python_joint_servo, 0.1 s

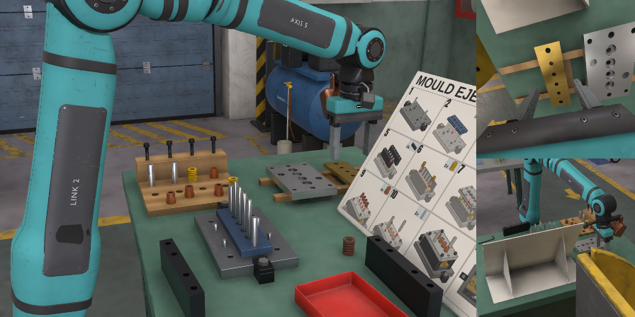R joints -17 7 101 0 72 -74, 690 192 73, 0 0 -100, -100 -1 0, 68. Camera 171 -744 431, 26 91 -34, 96 -27 -1
arm.servo_j([-0.297, 0.127, 1.755, -0.002, 1.260, -1.288])
arm.gripper.move(0.068)

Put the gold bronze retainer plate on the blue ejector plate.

arm.servo_j([-0.297, 0.129, 1.764, -0.002, 1.249, -1.288])
